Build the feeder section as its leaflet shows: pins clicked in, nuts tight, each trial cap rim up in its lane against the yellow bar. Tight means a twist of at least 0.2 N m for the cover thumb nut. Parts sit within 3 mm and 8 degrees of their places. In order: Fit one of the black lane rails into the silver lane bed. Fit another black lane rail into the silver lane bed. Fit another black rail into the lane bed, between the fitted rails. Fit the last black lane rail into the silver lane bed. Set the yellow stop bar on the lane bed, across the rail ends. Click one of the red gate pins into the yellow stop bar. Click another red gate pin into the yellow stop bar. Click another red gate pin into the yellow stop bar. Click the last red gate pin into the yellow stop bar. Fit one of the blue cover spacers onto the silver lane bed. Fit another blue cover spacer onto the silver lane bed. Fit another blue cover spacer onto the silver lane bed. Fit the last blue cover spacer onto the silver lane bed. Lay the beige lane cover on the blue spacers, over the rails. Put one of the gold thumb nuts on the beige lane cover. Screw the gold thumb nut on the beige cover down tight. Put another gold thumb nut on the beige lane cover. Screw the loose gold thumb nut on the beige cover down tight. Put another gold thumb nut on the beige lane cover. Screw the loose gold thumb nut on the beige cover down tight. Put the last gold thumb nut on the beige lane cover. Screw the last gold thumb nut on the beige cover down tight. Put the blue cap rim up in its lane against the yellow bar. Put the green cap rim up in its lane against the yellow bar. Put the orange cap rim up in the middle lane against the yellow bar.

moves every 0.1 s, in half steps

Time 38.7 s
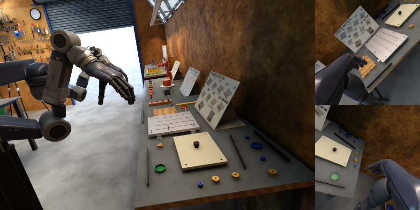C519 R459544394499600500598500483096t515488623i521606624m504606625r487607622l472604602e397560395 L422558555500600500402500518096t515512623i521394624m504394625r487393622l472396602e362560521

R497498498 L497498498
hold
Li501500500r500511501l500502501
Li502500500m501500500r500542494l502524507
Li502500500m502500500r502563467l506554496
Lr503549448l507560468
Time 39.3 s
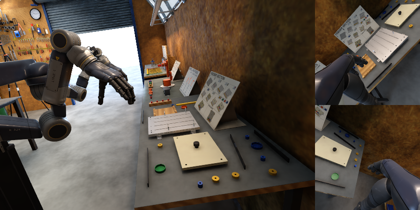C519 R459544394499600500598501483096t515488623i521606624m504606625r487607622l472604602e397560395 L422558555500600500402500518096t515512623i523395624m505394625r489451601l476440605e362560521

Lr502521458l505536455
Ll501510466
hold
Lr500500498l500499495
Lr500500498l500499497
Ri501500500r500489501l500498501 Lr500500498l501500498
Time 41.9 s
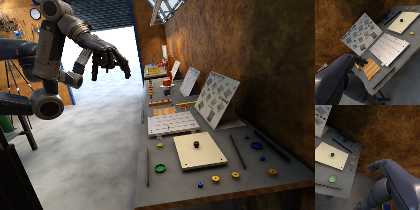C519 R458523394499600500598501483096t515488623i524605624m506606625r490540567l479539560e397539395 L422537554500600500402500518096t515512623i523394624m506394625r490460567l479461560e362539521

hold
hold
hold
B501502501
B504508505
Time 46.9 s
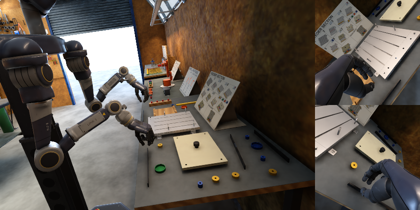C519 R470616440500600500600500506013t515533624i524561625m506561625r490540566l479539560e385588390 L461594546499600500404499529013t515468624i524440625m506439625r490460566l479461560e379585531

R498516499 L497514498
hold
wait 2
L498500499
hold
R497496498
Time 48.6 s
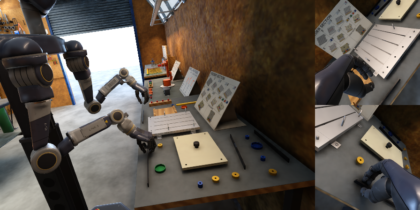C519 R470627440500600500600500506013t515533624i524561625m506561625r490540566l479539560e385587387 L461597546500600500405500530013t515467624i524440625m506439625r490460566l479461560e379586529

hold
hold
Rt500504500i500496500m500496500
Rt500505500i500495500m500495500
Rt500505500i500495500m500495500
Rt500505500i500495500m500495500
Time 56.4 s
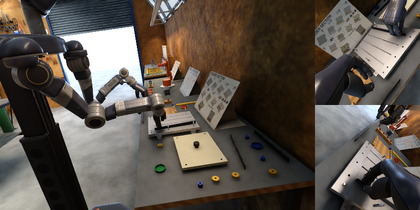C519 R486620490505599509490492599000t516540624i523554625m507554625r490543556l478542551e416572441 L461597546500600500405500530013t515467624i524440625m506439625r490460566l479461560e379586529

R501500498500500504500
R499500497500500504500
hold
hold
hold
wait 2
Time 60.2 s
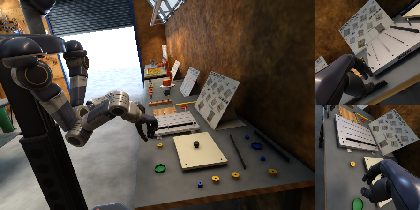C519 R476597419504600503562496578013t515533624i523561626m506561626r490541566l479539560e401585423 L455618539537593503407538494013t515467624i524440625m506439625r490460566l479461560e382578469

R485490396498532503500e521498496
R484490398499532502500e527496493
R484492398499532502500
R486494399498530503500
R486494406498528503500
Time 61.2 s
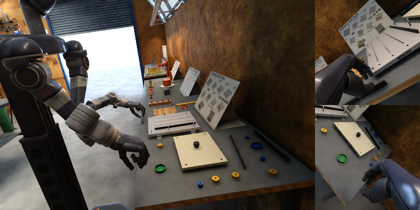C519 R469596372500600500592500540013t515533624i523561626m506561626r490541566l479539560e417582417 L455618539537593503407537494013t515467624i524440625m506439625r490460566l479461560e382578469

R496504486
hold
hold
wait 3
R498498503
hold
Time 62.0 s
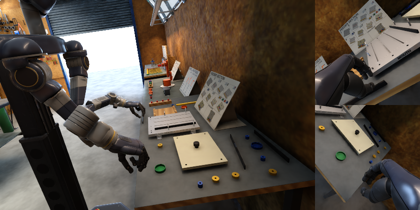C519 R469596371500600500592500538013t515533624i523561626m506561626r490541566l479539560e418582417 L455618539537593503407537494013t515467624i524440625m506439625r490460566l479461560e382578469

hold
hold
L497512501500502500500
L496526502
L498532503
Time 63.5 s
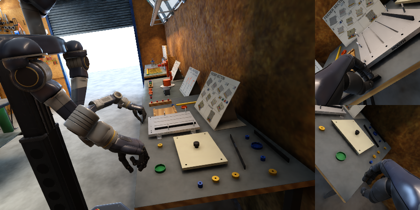C519 R469596371500600500592500538013t515533624i523561626m506561626r490541566l479539560e418582417 L455626539519598501402519495001t515462625i524446625m506446626r490460566l478461559e380581475

Lt502481493i498506497m500505496
Lm500507496r500500497l501499497
Li498508497m499508496r500500497l501500497
Ll500500498
Lr500500497l500500498
L497498501
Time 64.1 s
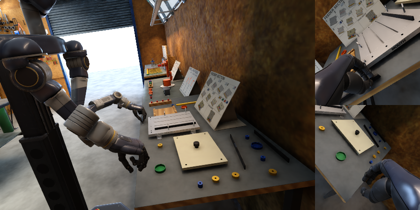C519 R469596371500600500592500538013t515533624i523561626m506561626r490541566l479539560e418582417 L455626539519598501402519495000t515460624i524446625m506445625r490460560l479461555e380581475

L496498500t502485494r500499497l500499498
hold
hold
Lr500499499l500499498
hold
L499490502500502500500
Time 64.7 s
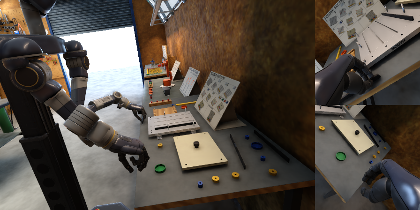C519 R469596371500600500592500538013t515533624i523561626m506561626r490541566l479539560e418582417 L455626539519598501402519495000t515460624i524446625m506446625r490459557l478459551e380581475

L500472500500506500500r499499499e505504508
L504460500502514501500
L511456497502524501500
L516456496502534501500
L521458496502538501500
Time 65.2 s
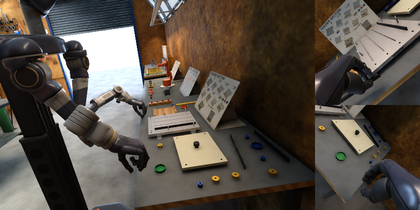C519 R469596371500600500592500538013t515533624i523561626m506561626r490541566l479539560e418582417 L457616538518598499403518513000t515460624i524446625m506446625r490458556l478459551e380585485

L523462497502538501500
L524464495502538501500
L525466494502538501500
L525468494503536502500
L525470494503536499500
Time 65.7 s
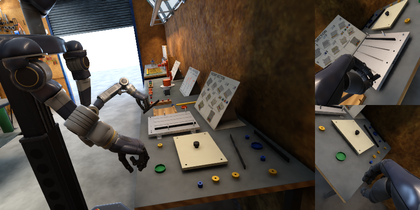C519 R469596371500600500592500538013t515533624i523561626m506561626r490541566l479539560e418582417 L464607537515599496413515547000t515460624i524446625m506446625r490458556l478459551e381589510

L527472493503538499500
L529474494503538499500
L530478492503538499500
L528482491503536499500e528474579
L530486492503536499500
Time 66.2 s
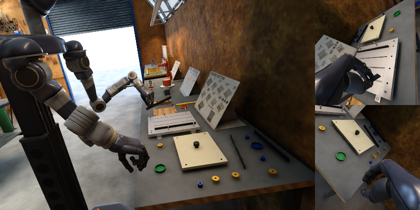C519 R469596371500600500592500538013t515533624i523561626m506561626r490541566l479539560e418582417 L473601535513599494435514575000t515460624i524446625m506446625r490458556l478459551e387584533

L530492492504538498500
L530500492502538497500
L528512491501536498500
L526524492503536499500
L520534493504536498500
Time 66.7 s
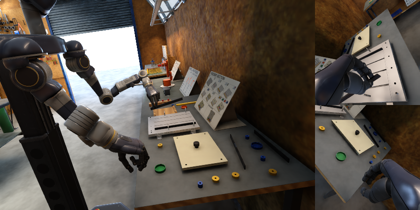C519 R469596371500600500592500538013t515533624i523561626m506561626r490541566l479539560e417582417 L481603532511599491466512593000t515460624i524446625m506446625r490458556l478459551e399576546

L514542496502534497500
L508544498502530497500
L504540498502524497500
L501534498501520498500
L498526499501514498500t501485495r500499499
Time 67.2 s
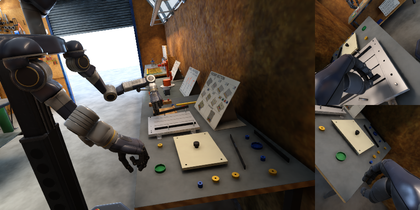C519 R469596371500600500592500538013t515533624i523561626m506561626r490541566l479539560e417582417 L484614532511599490492511599000t515460624i524446625m506446625r490458556l478459551e406573548

L498516499501508498500
hold
hold
hold
hold
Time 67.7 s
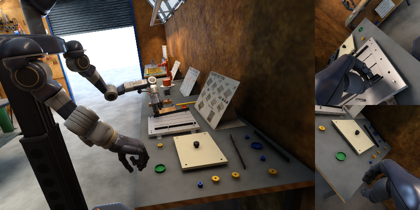C519 R469596371500600500592500538013t515533624i523561626m506561626r490541566l479539560e417582417 L484616532511599490495511599000t515460624i524446625m506446625r490457556l478459551e407573548

L498502499504500500500
L499506497508500502500
L498506496506500501500
L498504499
L498504499
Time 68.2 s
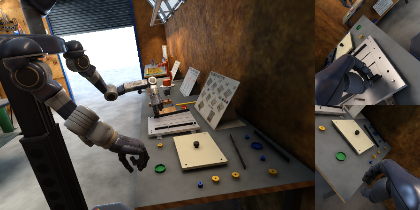C519 R469596371500600500592500538013t515533624i523561626m506561626r490541566l479539560e417582417 L484618532510599494495507600000t515460624i524446625m506446625r490457556l478459551e407573548

L498506499
L496504500
L496502500
L497502498
L496502495
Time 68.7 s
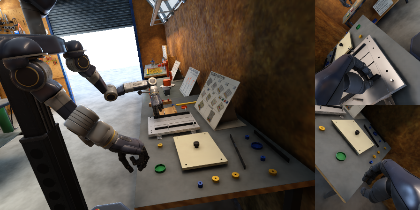C519 R469596371500600500592500538013t515533624i523561626m506561626r490541566l479539560e417582417 L484619532510599494495507600000t514460624i524446625m506446625r490457556l478459551e407573547

L495502497501500503500
L496504500500500504500
L497504501499500506500
L497506501500500507500
L499506502500500507500
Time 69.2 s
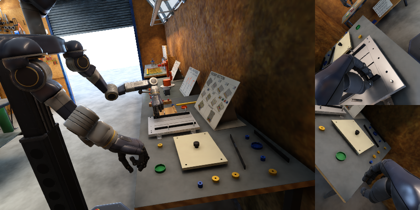C519 R469596371500600500592500538013t515533624i523561626m506561626r490541566l479539560e417582417 L483619531505600494495507600000t514460624i524446625m506446625r490457556l478459551e409572548

L500508500500500507500
L500508500499500506500
L499508502500500504500
hold
hold
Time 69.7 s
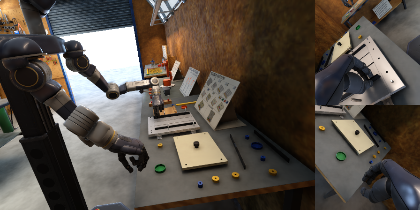C519 R468596371500600500592500538013t515533624i523561626m506561626r490541566l479539560e417582417 L484619531502600493495507600000t514460624i524446625m506446625r490457556l478459551e411570548

L498498499500500496500
L497490501502500489500
L497484501501498487500
L498480499502498489500
L497486498
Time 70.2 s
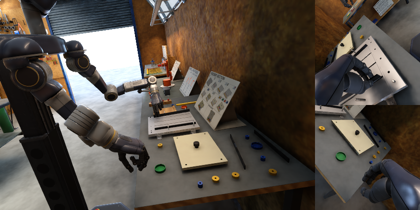C519 R469596371500600500592500538013t515533624i523561626m506561626r490541566l479539560e417582417 L484616532510599494495506600000t514460624i524446625m506446625r490457556l478459551e407573548

hold
hold
hold
hold
L498504499498498496500
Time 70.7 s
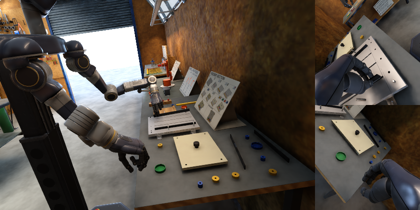C519 R469596371500600500592500538013t515533624i523561626m506561626r490541566l479539560e417582417 L484616532510599494495507600000t514460624i524446625m506446625r490457556l478459551e407573548

L498508496499496495500e490504501
L498508496
L497506498
L498506499498500499500
L498506499
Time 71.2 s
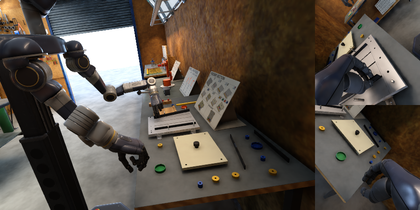C519 R469596371500600500592500538013t515533624i523561626m506561626r490541566l479539560e417582417 L484619531512599493493508599000t514460624i524446625m506446625r490457556l478459551e405573548

L497504501
hold
L497500498
L495502497
L495502497501500503500t503485494
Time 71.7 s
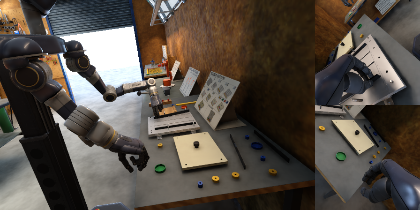C519 R469596371500600500592500538013t515533624i523561626m506561626r490541566l479539560e417582417 L483620531512599493493508599000t514460624i524446625m506446625r490457556l478459551e405574547

L496502500500500504500
L497502501500500504500
L500502500500500507500
L501500498500500507500
L499500497499500506500
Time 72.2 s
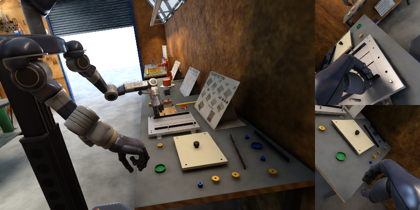C519 R469596371500600500592500538013t515533624i523561626m506561626r490541566l479539560e417582417 L483621531506600493492508599000t515460624i524446625m506446625r490457556l478459551e408572548

L500500500500500504500
L500500500500500504500
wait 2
Lt502489496i499505498m500507497
Lt501496499i500502499m500502499
Lt500501500i500499500m500499500
Lt500502500i500498500m500498500
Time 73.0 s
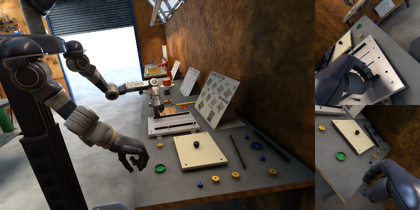C519 R469596371500600500592500538013t515533624i523561626m506561626r490541566l479539560e417582417 L484621531503600492492508599001t515461624i524445625m506445626r490457556l478459551e409571548

Lt500503500i500497500m500497500
Lt500504500i500496500m500496500
Lt500508500i500494500m500494500r500502504l500500503
Lt500509500m500496500r500501504l500501503
Lt500508500r500502507l501502506
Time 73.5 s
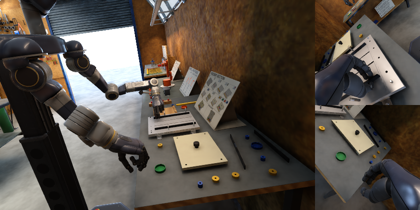C519 R469596371500600500592500538013t515533624i523561626m506561626r490541566l479539560e417582417 L484621531503600492492508599014t515467624i524438625m506438625r490459559l478459553e409571548

Lt500506501l500501503
L498496499t501504501r500500503l500500502
L497476501500498500500r500500502l500500502
L496454500500494500500t501505500i500495500m500495500r500500502
L492448502502482501500t500505500i500493500m500492500r500500502
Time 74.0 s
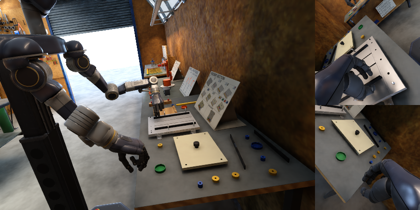C519 R469596371500600500592500538013t515533624i523561626m506561626r490541566l479539560e417582417 L484616532503600493490508599022t516473625i524436625m506437626r490460565l478460558e408571549

L485452505502470501500t499503500l501500501
L481458509502466501500r500500501l501500501
L480464511502464501500
L477468512502464501500l500500501
L474472513501464503500
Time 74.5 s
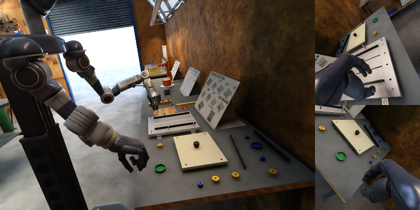C519 R468596371500600500592500538013t515533624i523561626m506561626r490541566l479539560e417582417 L479605535504600496460506591031t515477625i524431625m506430626r490459566l479461559e398577546

L474476513501464503500
L473478514501466503500e468514483
L473478514502466501500
L473480514503464502500
L472482516502464504500
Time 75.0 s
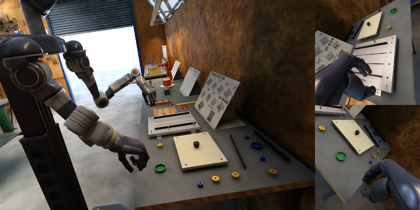C519 R469596371500600500592500538013t515533624i523561626m506561626r490541566l479539560e417582417 L472599539504600498431504572031t515477625i524431625m506430626r490459566l478461560e390581540

L472484516501466503500
L472486516501466503500
L472488516501466503500
L473490514501468503500
L476494514501472503500
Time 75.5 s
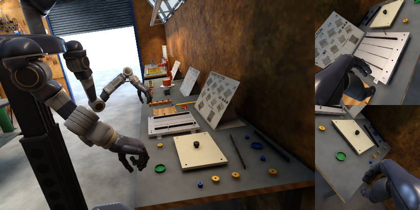C519 R469596371500600500592500538013t515533624i523561626m506561626r490541566l479539560e417582417 L465596544502600500412502547031t515477625i524431625m506430626r490459566l478461560e384585531

L480498511501476503500
L483500509499480502500
L490504506500486500500
L494506503502490501500
hold
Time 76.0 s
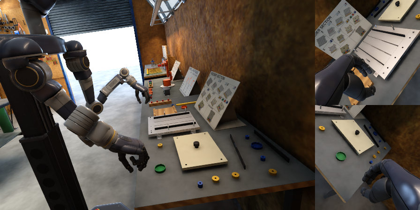C519 R469596371500600500592500538013t515533624i523561626m506561626r490541566l479539560e417582417 L462596546500600500405500531031t515477625i524431625m506430626r490459566l478461560e383587525

hold
hold
B502501500
B508505500
B517511500
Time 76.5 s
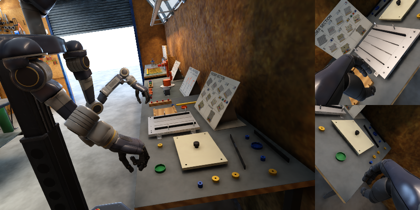C519 R469596372500600500592500538013t515533624i523561626m506561626r490541566l479539560e419582418 L462596547500600500405500530031t515477625i524431625m506430626r490459566l478461560e384587526

B526518501
B534523501
B541527501
B546530501
B550533501
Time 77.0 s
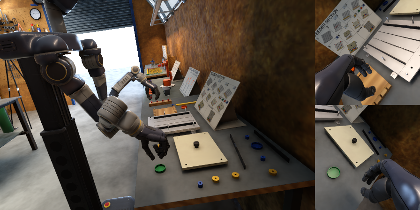C519 R489596386500600500592500539013t515533624i523561626m506561626r490541566l479539560e438582432 L481596561500600500405500530031t515477625i524431625m506430626r490459566l478461560e402587540

B554535501
B555537501
B555537501
B554536501
B551533501
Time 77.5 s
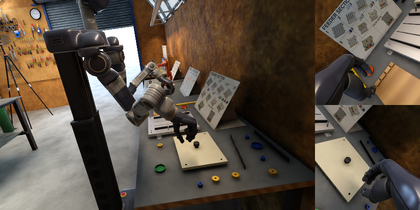C519 R518596408500600500592500539013t515533624i523561626m506561626r490541566l479539560e467582453 L510597583500600500405500530031t515477625i524431625m506430626r490459566l478461560e431587561

L495498497 B546531501
B541527501
B534522501
B526517500
R496500495 B518512500
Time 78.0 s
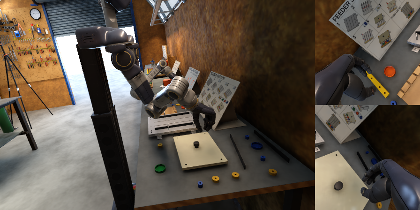C519 R539596424500600499592501539013t515533624i523561626m506561626r490541566l479539560e486582468 L530597599500600500404500529031t515477625i524431625m506430626r490459566l478461560e450587576

B509506500
hold
hold
R518494508500510500500
R550494525500520500500
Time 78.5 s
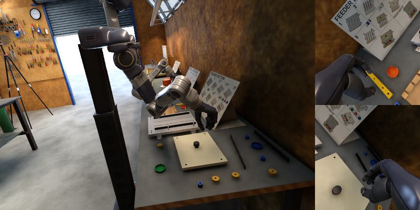C519 R541596425500600500593500536013t515533624i523561626m506561626r490541566l479539560e489582471 L531596599500600500404500529031t515477625i524431625m506430626r490459566l478461560e453587577

R574506539500526500500
R585524545500532500500e488494540
R586536546499536497500e486492540
R583542544499536497500e488492537
R573548538499534497500e493492531
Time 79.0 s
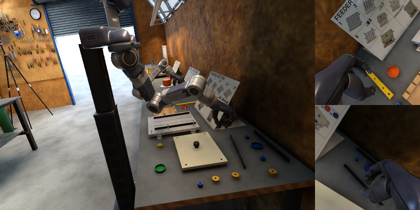C519 R564603437499600500600501508013t515533624i523561626m506561626r490541566l479539560e487579480 L531597600500600500404500529031t515477625i524431625m506430626r490459566l478461560e453587578

R564552533499530497500
R548552526499524497500
R534546518499518497500
R518538508501512498500
R506528501501508498500
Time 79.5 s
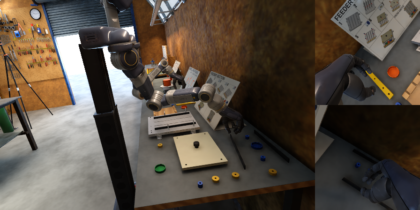C519 R577616443500600501599500487013t515533624i523561626m506561626r490541566l479539560e487578484 L531597600500600500404500529031t515477625i524431625m506430626r490459566l478461560e453587578

R499516497
hold
hold
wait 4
R499498497
hold
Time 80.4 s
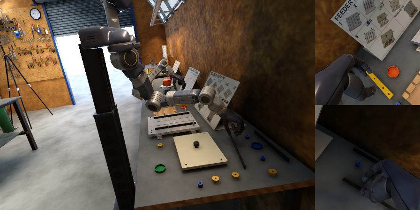C519 R577618443500600501599500486013t515533624i523561626m506561626r490541566l479539560e486578484 L531596600500600500404500529031t515477625i524431625m506430626r490459566l478461560e453587578

hold
R498500499
R498502499
R497514501499502502500
R497526501
R499532502
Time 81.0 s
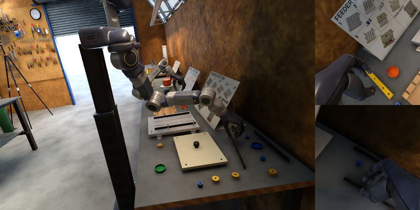C519 R577621443499600500599501485013t515533624i523561626m506561626r490541566l479539560e485579484 L531596600500600500404500529031t515477625i524431625m506430626r490459566l478461560e453587578

R497530501
R498526499
R498518499
R498508499
hold
